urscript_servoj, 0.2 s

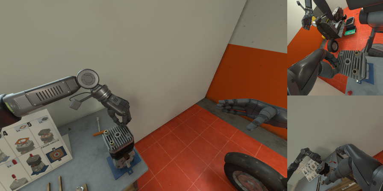R joints 26 127 -62 118 33 60 137, 279 -353 371, 1 98 -17, 100 -2 -6, 96, tips 15 -12 123, 21 106 124, 4 106 125, -13 107 122, -28 104 102. L joints 91 34 -84 98 119 -72 -52, 391 37 256, 1 0 -100, 39 92 0, 4, tips 15 -36 124, 24 -54 125, 6 -55 125, -10 -43 56, -22 -42 51. Torso joints 384. Base. Camera 76 -14 640, 79 -12 -61, -15 -99 0
servoj([0.4456, 2.2186, -1.0815, 2.0552, 0.5823, 1.0495, 2.3867]) # right
rq_move(0) # right
set_thumb([0.015, -0.012, 0.123]) # right
set_index([0.021, 0.106, 0.124]) # right
set_middle([0.004, 0.106, 0.125]) # right
set_ring([-0.013, 0.107, 0.122]) # right
set_little([-0.028, 0.104, 0.102]) # right
servoj([1.5839, 0.5946, -1.4735, 1.7071, 2.0854, -1.2482, -0.9124]) # left
rq_move(246) # left
set_thumb([0.015, -0.036, 0.124]) # left
set_index([0.024, -0.054, 0.125]) # left
set_middle([0.006, -0.055, 0.125]) # left
set_ring([-0.010, -0.043, 0.056]) # left
set_little([-0.022, -0.042, 0.051]) # left
set_torso([0.384])
set_base([0.000, 0.000, 0.0000])

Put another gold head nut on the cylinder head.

servoj([0.4467, 2.2241, -1.0778, 2.0552, 0.5834, 1.0526, 2.3929]) # right
servoj([1.5711, 0.4137, -1.4551, 1.4675, 2.2020, -1.6084, -1.4315]) # left
rq_move(255) # left
set_thumb([0.016, -0.049, 0.120]) # left
set_index([0.022, -0.049, 0.124]) # left
set_middle([0.006, -0.050, 0.122]) # left
set_little([-0.021, -0.041, 0.051]) # left
set_torso([0.381])
set_base([0.000, 0.000, 0.0004])
